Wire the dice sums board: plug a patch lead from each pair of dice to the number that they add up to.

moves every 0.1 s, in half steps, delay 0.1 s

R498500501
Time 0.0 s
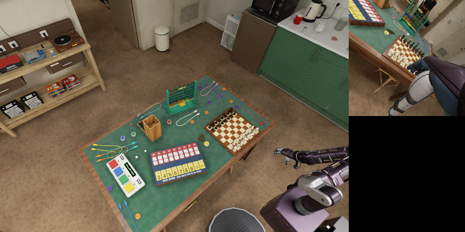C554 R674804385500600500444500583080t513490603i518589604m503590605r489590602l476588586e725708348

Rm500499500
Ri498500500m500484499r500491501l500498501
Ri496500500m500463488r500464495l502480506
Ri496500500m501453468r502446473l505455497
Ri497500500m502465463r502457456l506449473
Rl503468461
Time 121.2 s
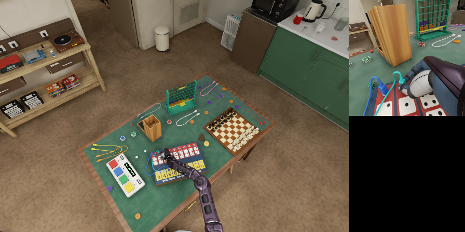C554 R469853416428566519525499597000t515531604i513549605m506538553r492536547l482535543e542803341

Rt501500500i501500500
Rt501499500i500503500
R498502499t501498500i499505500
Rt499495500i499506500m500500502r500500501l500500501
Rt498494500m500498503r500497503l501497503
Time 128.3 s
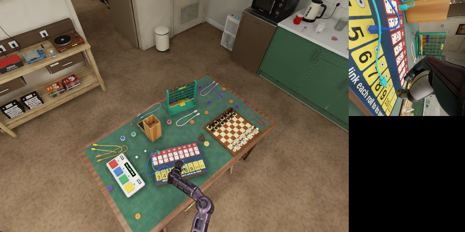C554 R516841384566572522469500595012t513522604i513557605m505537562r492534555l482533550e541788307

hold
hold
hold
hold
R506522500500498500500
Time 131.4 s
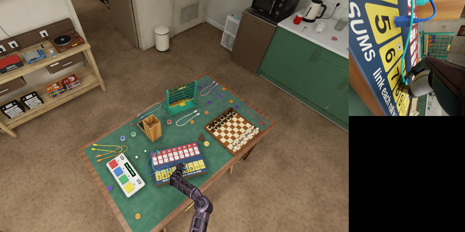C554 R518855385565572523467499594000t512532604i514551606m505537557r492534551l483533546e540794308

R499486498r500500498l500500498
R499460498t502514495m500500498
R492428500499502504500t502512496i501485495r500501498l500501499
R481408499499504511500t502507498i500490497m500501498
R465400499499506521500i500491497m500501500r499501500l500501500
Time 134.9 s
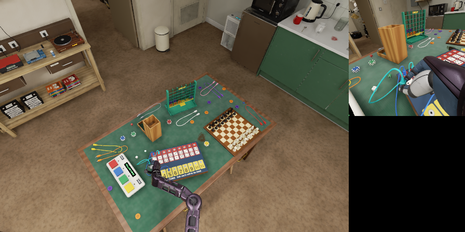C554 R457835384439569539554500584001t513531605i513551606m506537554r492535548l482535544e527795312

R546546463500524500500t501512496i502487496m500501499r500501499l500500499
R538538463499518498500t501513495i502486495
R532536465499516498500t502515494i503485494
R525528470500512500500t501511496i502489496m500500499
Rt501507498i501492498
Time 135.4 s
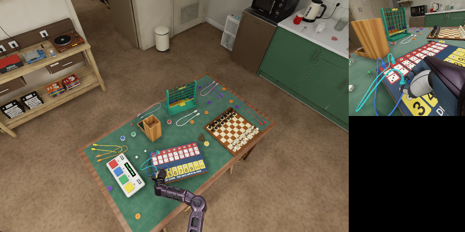C554 R468845376447569549568500573000t513531604i514550606m506538553r492536547l482535543e534799310

Rm500500501r500499501l500500501
hold
Ri501491497
R499500498499500498500
R499502498501500496500e496496501
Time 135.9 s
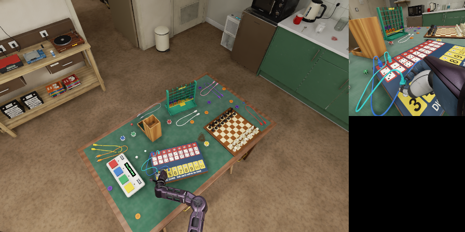C554 R469846375448569550569500572001t513530605i513550606m506538554r492535548l482535544e534799310

R499504498504500493500e492498502
R499504498506500492500
R499506498506502492500
R499506498504502493500
R499506498
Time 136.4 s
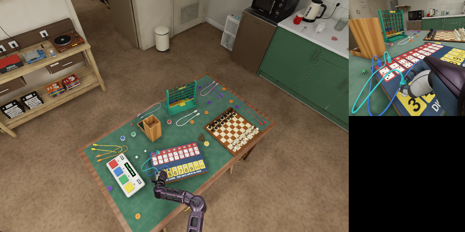C554 R469848375453570553570493572001t513530605i513550606m506538554r492535548l482535544e532800310

R499506498501500498500
R499506498
R499508498
R499508498
hold
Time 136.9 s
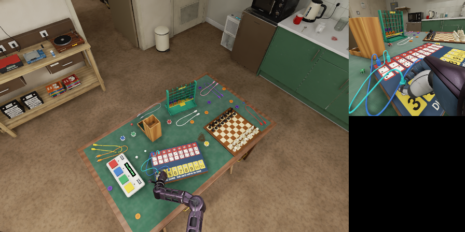C554 R469850375453570553569492571001t514530605i513550606m506538554r492535548l482535544e532800310

Rt500510497
R499504498t500512496i502490497
Rt500513495i502488496m500500499r500501499
Rt500514495i502486495l500500499
Rt500520491i503479491
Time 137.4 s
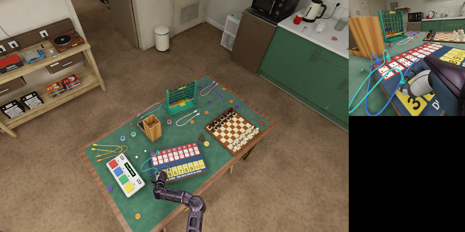C554 R469850375453570554569492571000t514531604i513550606m506538554r492536548l482535544e532801310

R499506498499500502500t501526488i505473487
R499508498497500503500t502526487
R501508498495500503500i503472486
R500508500495500503500
R499510498495500503500
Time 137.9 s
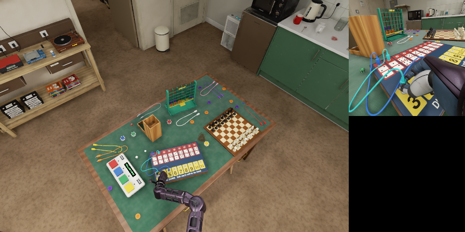C554 R469851375452570552570495572000t514532604i514550606m506538553r492536548l481535543e532801310

R499508498497500503500
R499510498497500503500
R498514499497500503500
R497520497496500501500
R497524495
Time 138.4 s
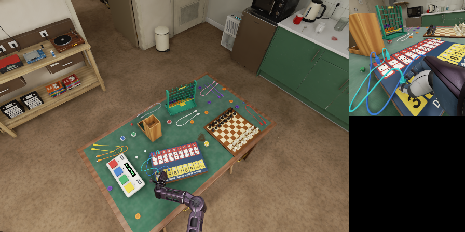C554 R469851375450570551570498571000t514533604i513551606m506538553r492536548l481535543e532801310

R495528495
R495526495t500524488m500500499
R495522497
hold
hold
R498508499t498521491i504474488r499500499
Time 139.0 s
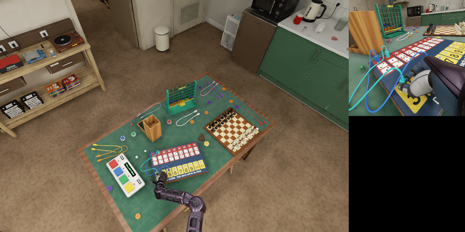C554 R469853375450570551570498571000t516533604i514551606m506538552r492536548l481535543e532802310

R500500500t498515494i503481492r500500499
R501498502t499505498i500493498r501500500
Rt501500500i499501500r500500501
Rt501498500i499504500
Rt501497500i499505500
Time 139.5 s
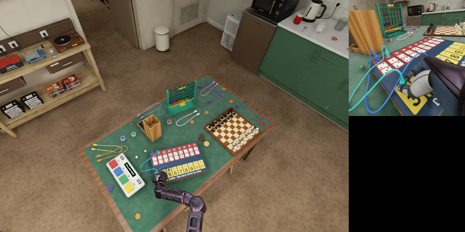C554 R469853375450570550570499572002t515530604i513552606m506538552r492536548l481535543e532801310

Rt499492500i499507499m500499504r500500502l500499503
Rt498491499i499504499m500499505r500498505
Rt498494500i500501499m500500506r500499504l501498505
R501496496t498498500m500500505l501500503
R510478485i500499500m500500502r500500502l500500502
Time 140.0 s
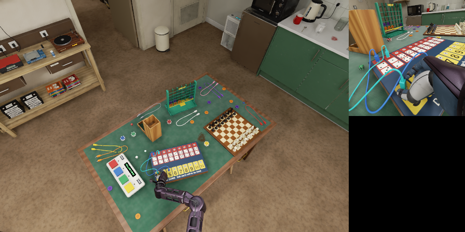C554 R469853375450571550570499572013t514521604i513557605m506537558r492535552l482533547e532801310

R522454475m500500502l500500501
R529428469t500501500m499500502r500500502l500499502
R526412472
R519414478m500500502r500500501
R511426487r500499501e525476493
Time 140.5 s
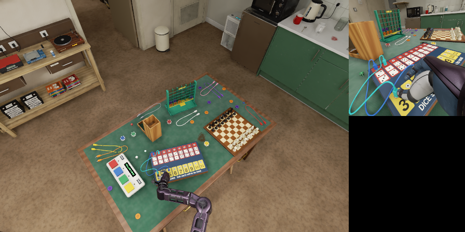C554 R474839370450570550570499572012t513522604i513557605m505537561r492535554l482533550e540797308

R504454493m500500501e512482497
hold
hold
hold
hold
R494492491502492493500
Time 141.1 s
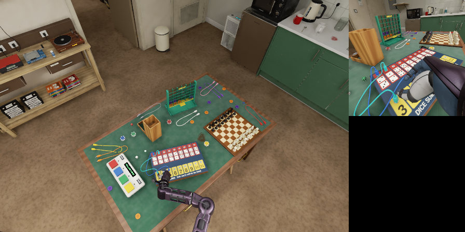C554 R475832369450571550570499572012t513522604i513557605m505537562r492534555l482533550e543794307

R487486483505484486500
R481478474507476480500
R477474469508472475500
R475470467509470473500
R475470467509470473500
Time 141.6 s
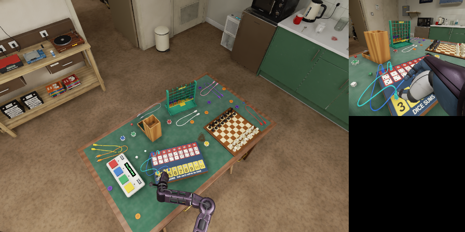C554 R472828364453575545556486581012t513522604i513557605m505537562r492534555l482533550e544793306

R475472467509468473500
R475472467509468473500
R474472466509468473500
R472472466509470473500
R472472466509470473500
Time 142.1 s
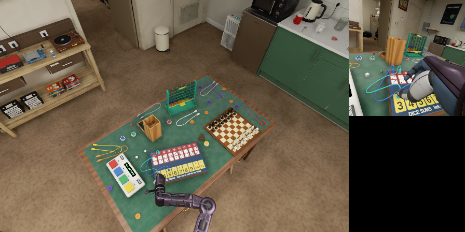C554 R466822357460582540529470591012t513522604i513557605m505537562r492534555l482533550e544792306

R473472468509470473500
R474472466509468473500
R475472467509468473500
R474474466509468473500
R474472466509470473500
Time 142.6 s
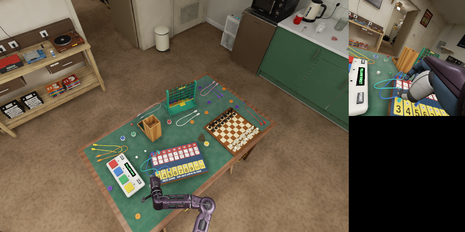C554 R460815349469587538497460591012t513522604i513557605m505537562r492534555l482533550e543790307

R474472466509470473500
R472472466509470473500e488480503
R472474466509470473500
R474472466509470473500
R474472466509468473500
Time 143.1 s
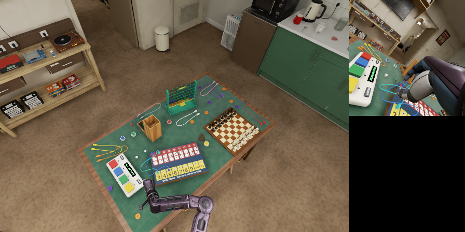C554 R455809341480590538465457583012t513522604i513557605m505537562r492534555l482533550e540786308

R475472467509468473500
R474472466509470473500
R474474466507470473500
R474474464507470473500e480470501
R474474466509470473500e481460499
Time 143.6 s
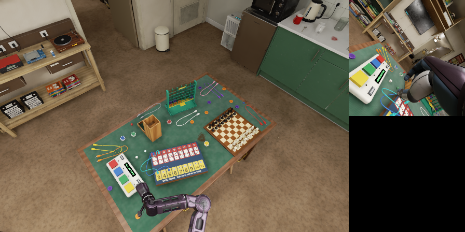C554 R448802333492591542434464566012t513522604i513557605m505537562r492534555l482533550e534781309

R474472466509468473500e480452495
R472472466509468473500e481448493
R474474466509470473500e478444489
R474474464509470473500e475440486
R474474464509470473500e475448486
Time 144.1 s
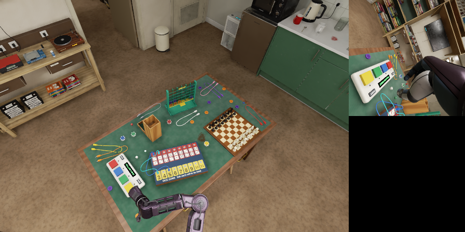C554 R443796325501588548413477543012t513522604i513557605m505537562r492534555l482533550e529768307

R474472464509470473500
R474474466509470473500
R476474465507470473500e472462487
R480478470506474478500e477460483
R485482475506480482500e484466486
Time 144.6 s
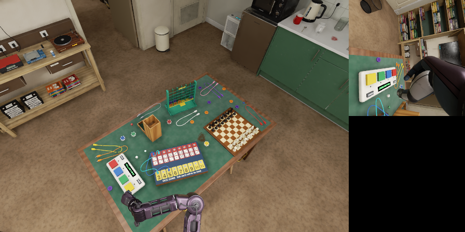C554 R437791318507584554402494521012t513522604i513557605m505537562r492534555l482533550e523760305

R492490486503488489500
hold
hold
hold
hold
hold
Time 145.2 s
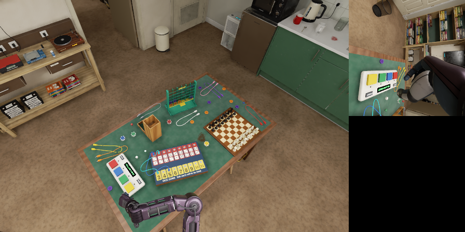C554 R436789316508582556401500514012t513522604i513557605m505537562r492534555l482533550e521755303

B502502498
B504506495
R497500497 B508510490
B511514486
B515519482
B517523478
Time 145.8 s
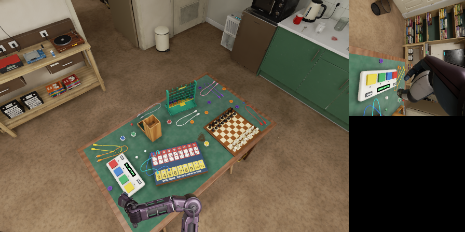C554 R435789317510582556401500517012t513522604i513557605m505537562r492534555l482533550e519755301

B521527474
B524530470
B527534467
B529537464
B533541460
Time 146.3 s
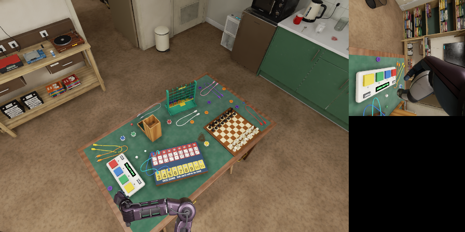C554 R429789319515582555403500526012t513522604i513557605m505537562r492534555l482533550e511755296

B535544458
B538547454
B540549452
B542551449
R498500501 B544553448
